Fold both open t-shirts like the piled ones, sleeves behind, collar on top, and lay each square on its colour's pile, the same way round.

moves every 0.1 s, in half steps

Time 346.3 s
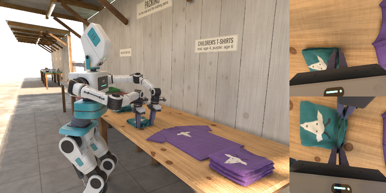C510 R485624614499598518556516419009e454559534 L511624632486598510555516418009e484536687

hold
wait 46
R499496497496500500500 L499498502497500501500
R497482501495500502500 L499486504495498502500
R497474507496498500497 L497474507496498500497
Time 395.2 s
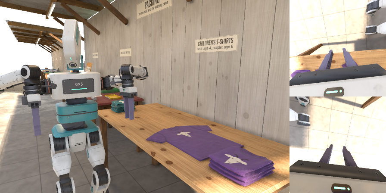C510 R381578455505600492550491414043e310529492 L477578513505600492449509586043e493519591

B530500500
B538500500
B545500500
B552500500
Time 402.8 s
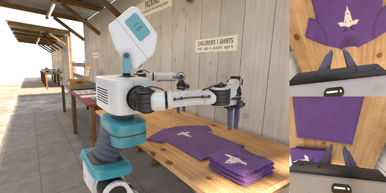C510 R623596517503600501587497549043e577535455 L568596615503600501413503450043e490528619

R521554512499500502500 L524554511499500502500
R518556509499500502500 L518554509499500502500
R515556510 L514556508499500502500
R512558509500500500500 L512558509
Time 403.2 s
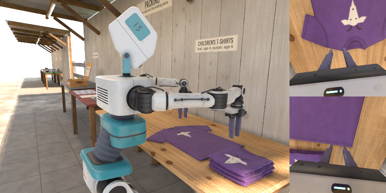C510 R627608520501600501587499549043e577540462 L572608617501600500413501450043e496535615

R511558506499500502500 L511560506499500502500
R509554504 L509554505
R506548502 L506548502
R502536501 L504536501
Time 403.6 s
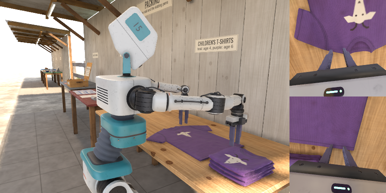C510 R629620520500600500587500549043e576546467 L573620618500600500413500450043e499542612

R502524501 L502526501
R502514501 L500514500
L500504500
hold
hold
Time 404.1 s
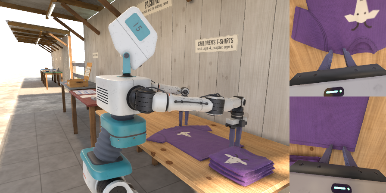C510 R629622521500600500587499549043e576548467 L573622618500600500413500450043e499544611

R500500500 L500500500
R498504499 L500504500
R498506499 L501510498
R498508499 L501514498
R497506501 L501512498
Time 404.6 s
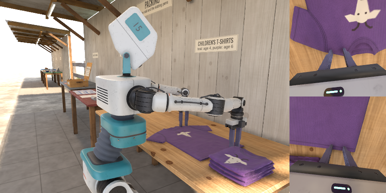C510 R629623521500600501587499549043e576548467 L573624618500600500413500450043e499545611

R498506499 L499512497
R498506499499500502497 L499512497500500500497
L499512497499500502496
L499510497499500502509
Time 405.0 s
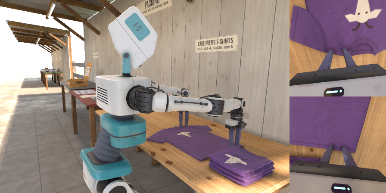C510 R628624520500600500587500549040e576549467 L573625618500600500413500450043e500545610

R502504501
hold
R499506502 L500508500
hold
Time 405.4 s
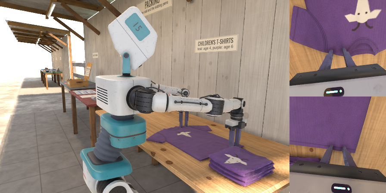C510 R628625521500600500587500549040e576549468 L573625617500600500413500450042e500545610

R500506500500498500503
hold
R500506500500500500500
hold
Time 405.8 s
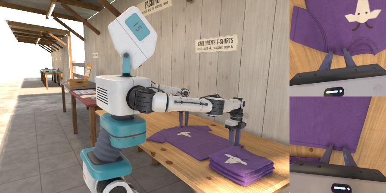C510 R628625521500600500587500550042e576549467 L573625617500600500413500450042e500545610

hold
hold
hold
R500508500500500500492 L500508500500500500492
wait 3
L500510500500500500492
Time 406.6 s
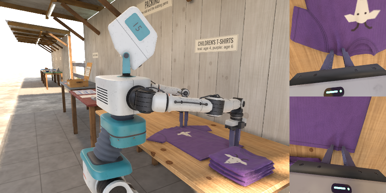C510 R628625521500600500587500550035e576549467 L573625617500600500413500450026e500545610

R500506500500500500492
L500508500500500500492
R502508501500500500492
L500508500500500500492
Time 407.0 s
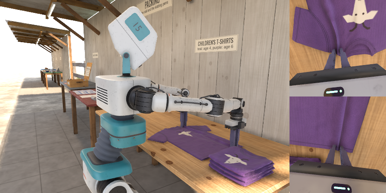C510 R628625521500600500587500550019e576549467 L573625617500600500413500450011e500545611

R500508500500500500492
L500508500500500500496
R500508500499500502495
L500510500500500500497
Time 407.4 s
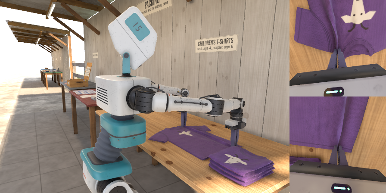C510 R628625521500600500587500550006e576549467 L573625617501600500413500450004e499545611

R500506500500500500497
L500508500
R503508499
hold
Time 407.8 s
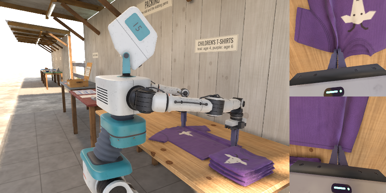C510 R628625521500600500587500550004e576549467 L573625617501600500413501450004e499545611

R500508500
hold
hold
R501510498 L500510500
hold
hold
hold
L500508500
R500508500
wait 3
R501510498 L500510500
hold
hold
R501498498 L498498499
R499484497 L497484501
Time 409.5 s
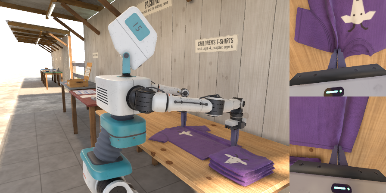C510 R628624521500600500587500550004e576549467 L573624617501600500413500450004e499545611

R498472499 L496472500502500501500
R498466499501500498500 L496466499503502499500
R498462499501500496500 L496462500
R497458501501500496500 L496458500501500498500
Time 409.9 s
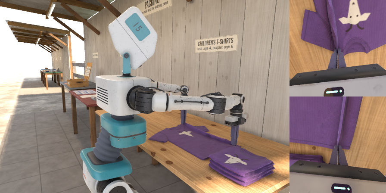C510 R628617520502600501587498550004e576546464 L573617617501600501413502451004e497541614

R497450501503500497500 L496452500501500496500
R495448502504500495500 L492448503504500495500
R497446503505500493500 L493446506505500493500
R498446506503502493500 L497444507503500493500
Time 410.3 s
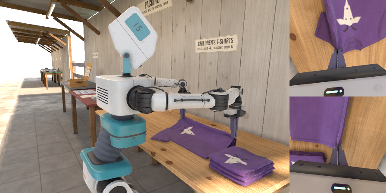C510 R627606521506600504586493550004e577540459 L571606618505600504413507451004e493535618

R497446507504500491500 L496446509504500491500
R496448511506500489500 L496450511506500489500
R497448514509500488500 L497450514507500488500
R498450516507500488500 L498450516507500488500
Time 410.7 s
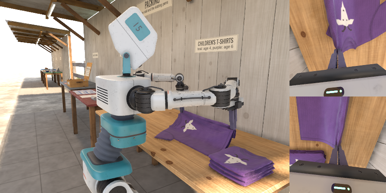C510 R626594523514599508586484549004e577536455 L571594620514599508414516451004e487529622

R497452518508500486500 L498450516507500488500
R500452517508500486500 L500450517509500486500
R500452517509500486500 L500452517510500485500
R500452517509500486500 L498452516508500486500
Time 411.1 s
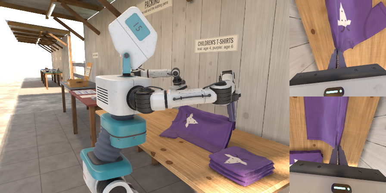C510 R626583527524596514583472548004e576532452 L570583624524596515417528453004e480524626

R499452515508500486500 L498450516508500486500
R499450515508500486500 L501450515508500486500
R501450515508500486500 L501450513508500486500
R501450513507500488500 L501450513509500488500
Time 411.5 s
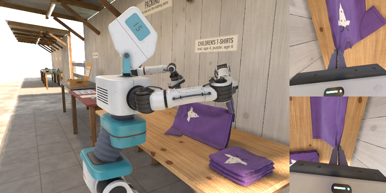C510 R626572531535592520580460545004e576528449 L570572627535592520420540455004e474520628

R501450513508500486500 L501450515509500488500
R502452511508500486500 L501452513508500486500e477478504
R501452513507500488500 L503452514508500486500e477482504
R504454512507500488500 L501454513507500488500
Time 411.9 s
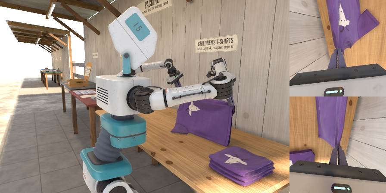C510 R626561534544587525575450543004e575525448 L571561631543586526425550457004e469516629

R504460512507500488500 L503460510506500489500
R503464510506500489500 L503464510506500489500
R502470507505500491500 L503470510505500491500
R502474507505500493500 L502476507505500493500
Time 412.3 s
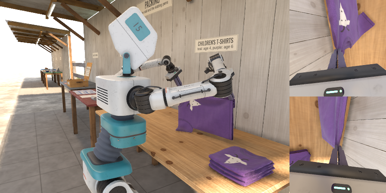C510 R626553536550581529571442540004e574523448 L571553633550582529429558460004e466515630

R502480505505500493500 L502480505505500493500
R502486505502500494500 L502484505502500494500
R501492503 L501490503
hold
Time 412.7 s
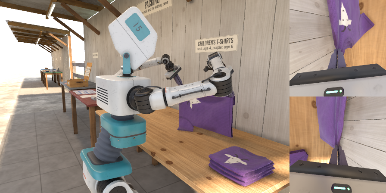C510 R627549537553579530569439539004e574522448 L571549634553579530431561461004e465514630

hold
hold
R501496498e499490497 L500496500
R501484498e499480497 L500486500e497482501
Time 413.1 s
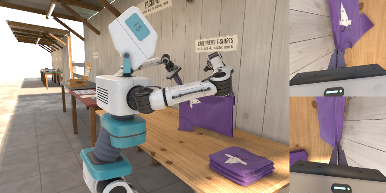C510 R627549537553579530569439539004e574521448 L572549634553579530431561461004e465514630

R500468500e499468497 L498470499e497466501
R500456500e500456500 L497454501e498458499
R500446500e499452502 L499446502e501454498
R500448500e499454502 L500450500e501454498
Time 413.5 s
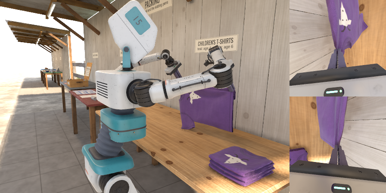C510 R627539537553579530569439539004e574512448 L571539634553579530431561461004e465505630

R500456500e500458500 L500456500e500458500
R500460500e500460500 L500460500e500460500
R500462500e501460498 L500462500e500460500
R500470500e501464496 L500470500e497462501
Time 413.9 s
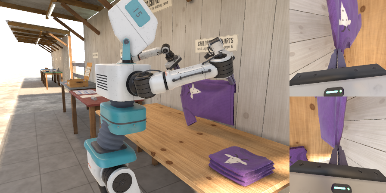C510 R627530537553579530569439539004e574503448 L571530634553579530431561461004e465496630

R500486500e501478496 L500484500e497478503
hold
hold
hold
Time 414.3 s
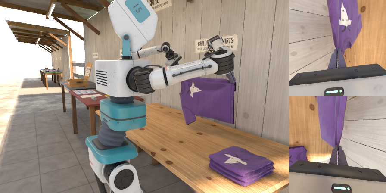C510 R627528537553579530569439539004e574500448 L571528634553579530431561461004e465493630

hold
hold
hold
hold
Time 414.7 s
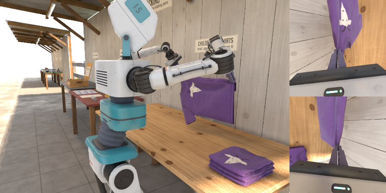C510 R627528537553579530569439539004e574500448 L571528634553579530431561461004e465493630

hold
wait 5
R504496501 L506498502501500498500
R509492504501500498500 L509494505
R512492507501500496500 L512492507501500496500
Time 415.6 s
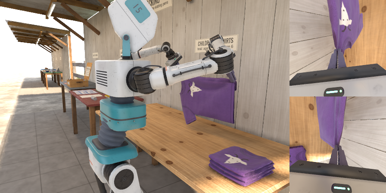C510 R628527537554579531568438539004e574500448 L573527635553579531431562461004e466493630

R514492508 L516492508
R515492510503500497500 L518492509503500497500
R517492511 L518492509503500497500
R518494509501500496500 L517494511501498496500
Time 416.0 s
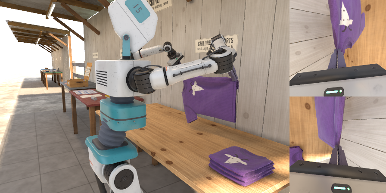C510 R632525540555577532567437538004e574499450 L577526636555577532433564462004e468493629

R518494509 L517494511501498496500
R517498511 L518498509
R517504511501500498500 L518502509
R514510508 L514510509
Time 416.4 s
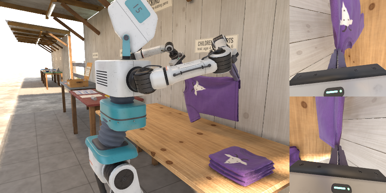C510 R636526542556576532566436538004e574499453 L581526639556576533434564462004e471493628

R507514503 L507514505
R495518496499500502500 L495518496
R483522489 L483520489497500501500
R472524485499500504500 L472524485497500503500
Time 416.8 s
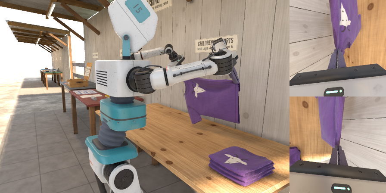C510 R634530541555577532567436538004e575501452 L579530638555577532433564461004e470495629

R468526482496500505500 L466526483498500506500
R467530481496500505500 L466530483498500506500
R467534481498500506500 L468534482496500505500
R467536479498500506500 L467536481496500505500
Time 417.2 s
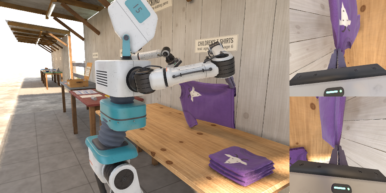C510 R626537537552580530569440539004e575504446 L571537633552580530431561460004e465497631

R463538479496500505500 L463538479498500506500
R461540479495500507500 L461540479498500506500
R461540479497500507500 L461542479495500507500
R461542479497500507500 L462542477495500507500e480508507
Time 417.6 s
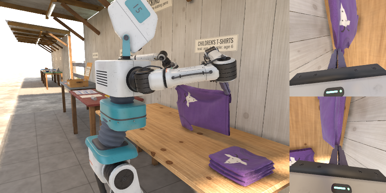C510 R618546532549583528572444541004e574507441 L563546629549582528429557459004e460499634

R462542477495500507500 L460542476497500507500e478504507
R462542477495500507500 L459540478497500507500
R462542477495500507500 L461540479495500507500
R461540479497500507500 L463542479495500507500
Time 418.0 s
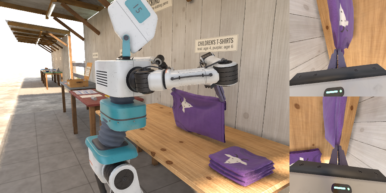C510 R609555527545586525574449543004e574510436 L554555623545585526426552457004e455501635

R463540479497500507500 L463540479495500507500
R465538480495500507500 L463538479495500507500
R465538480495500507500 L465538480497500507500
R467536481495500507500 L467536481497500507500
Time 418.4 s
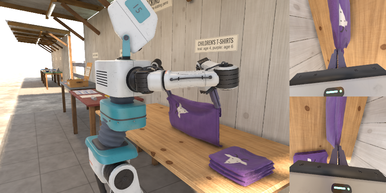C510 R601564522540589523577453544004e573513432 L546564619540588524423547456004e452504637

R468534482497500507500 L468534482495500507500
R470532482497500507500e495500490 L472532483495500507500
R473528486495500507500e497500490 L473530486495500507500
R477524487496500505500 L475526486498500506500
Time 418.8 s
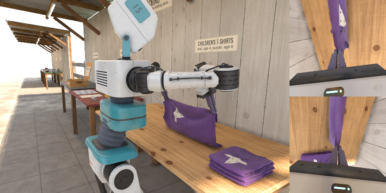C510 R595571518536591521579458545004e572514430 L539571615536591521421542454004e450507637

R479524488496500505500 L479522488498500506500
R483520489 L483518489498500506500
R484516492499500504500 L484516492497500503500
R488512493499500504500 L488514493497500503500
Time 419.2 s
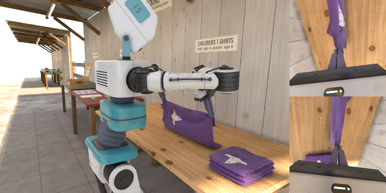C510 R591575516533592519580461546004e572516428 L536575613534592519420539454004e448508638

R491510495499500504500 L491510495
R495506496 L494506498
hold
hold
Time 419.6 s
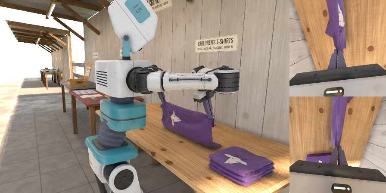C510 R590576516532593519581463546004e571516428 L535576613533592519420538454004e448509638

R500500500
hold
hold
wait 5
R496504499 L497504497499500502500
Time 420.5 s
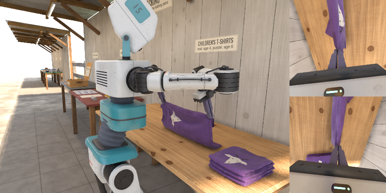C510 R590576516532593519581463546004e571517428 L535576613533592519420538454004e448509638

R491510495499500502500 L491508495e501492498
R488514493497500503500 L486514492499500504500e496494500
R484518492 L482516491e496504500
R478522490499500504500 L478522490499502504500
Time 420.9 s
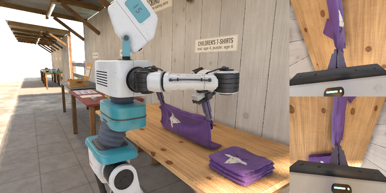C510 R587579514531593518581464546004e571517427 L532579611531593518419536453004e447509638

R475526486498500506500 L477526487498502506500
R472530483496500505500 L474530484495500507500
R470532482496500505500 L470532484495500507500
R470534482495500507500 L468534483498500506500
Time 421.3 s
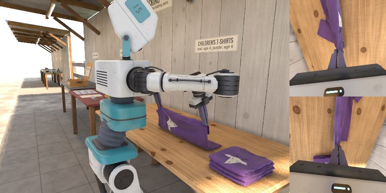C510 R581586511528595516582468547004e570520425 L526585608527595515417531453004e446511638

R470534482 L468534482498500506500
R468536482498500506500 L468534482495500507500
R468536482497500507500 L468534482496500505500
R468534483496500505500 L468534482498500506500
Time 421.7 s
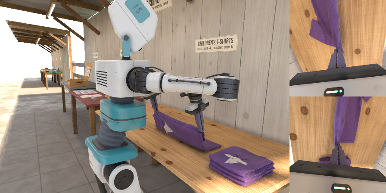C510 R574593507524596514584473548004e569523423 L519593603524596513416527452004e444514639

R468534483496500505500 L468536483498500506500
R468536482498500506500 L468536482496500505500
R470536482498500506500 L468534482496500505500
R468534482496500505500 L468534482497500507500
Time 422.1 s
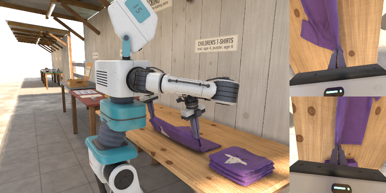C510 R567601503520597511584477548004e568526422 L512601599520597511415523452004e443518639

R468534482496500505500 L468536483497500507500
R468536482498500506500e495510496 L468536483496500505500e499508502
R468536483498500506500e497508497 L468536482497500503500
R468536482499500504500 L470536482499500504500
